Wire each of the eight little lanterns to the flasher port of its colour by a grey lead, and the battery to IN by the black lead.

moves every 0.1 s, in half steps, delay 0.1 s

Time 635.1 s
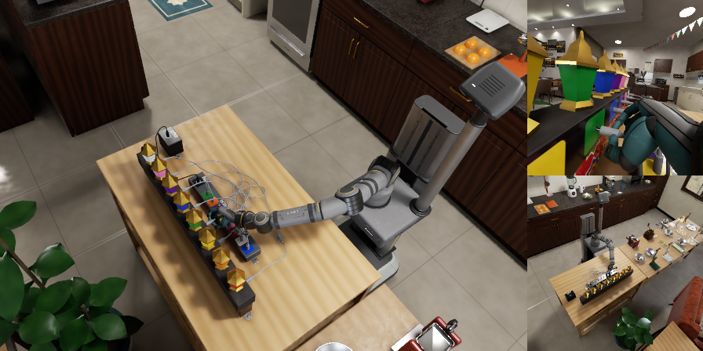C553 R472840447427565482451468581001t512530589i515549592m505538553e595800449

R488502492498512504500
R487502491
R487502491
R487500491
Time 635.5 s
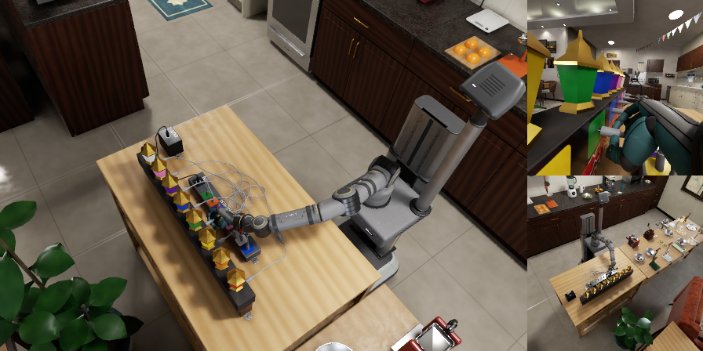C553 R471841447424564486457467584001t510530589i515549592m505538553e593803450

R486500488
hold
hold
hold
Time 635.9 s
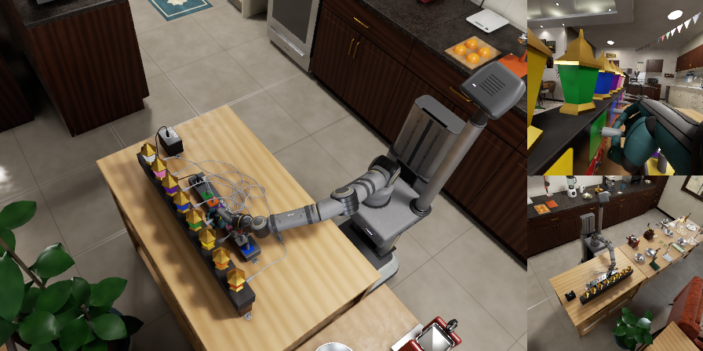C553 R470841447424564486457467584000t508531589i515549592m505538553e592804451

hold
R490500488501504498500
R491498487503508495500
R490498484504510493500
R490498484503510495500
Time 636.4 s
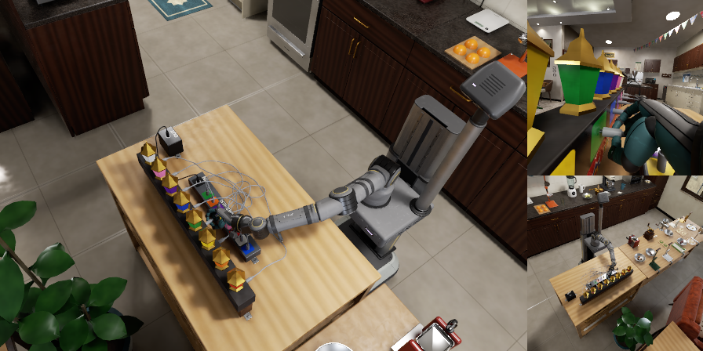C553 R470840447424565488459467585000t508531589i516549592m505538553e591805452

R490498484502506496500
R488498483
hold
hold
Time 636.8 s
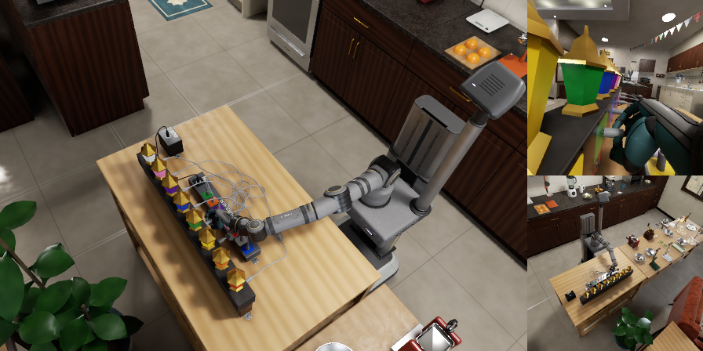C553 R469840446426567493463467587000t506532588i516548591m505538552e587808455

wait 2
R495498487
R494498484
R497500483
hold
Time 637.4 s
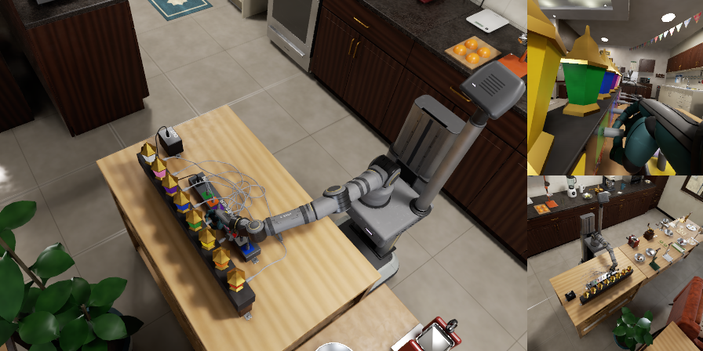C553 R469840446426567494463467587000t506532588i516548591m505538552e586809456

R497500483
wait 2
R498500490t511520487i505478483
R499500497t508514492i503483489
R498500499t503505498i501494497
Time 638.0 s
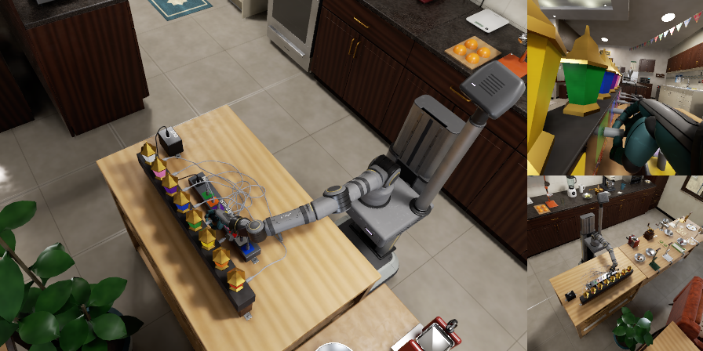C553 R469841446426567493463467587000t506532588i516548591m505538552e587809456

Rt500499500i500500501
Rt500499500i500501500
Rt500498500i500501500
Ri500502499
